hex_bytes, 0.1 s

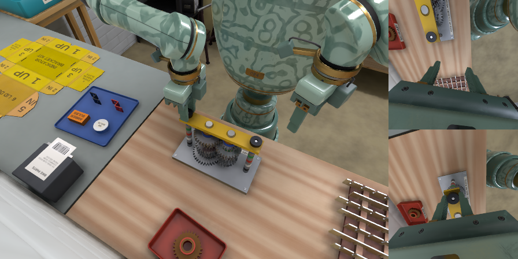R -26 451 383, 1 100 0, 47 0 88, 27. L 223 380 303, 0 100 0, 78 0 63, 61. Base. Camera 625, -2 81 59, 100 2 0

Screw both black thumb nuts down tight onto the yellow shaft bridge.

800800800800800800724800800800800800800726800800800
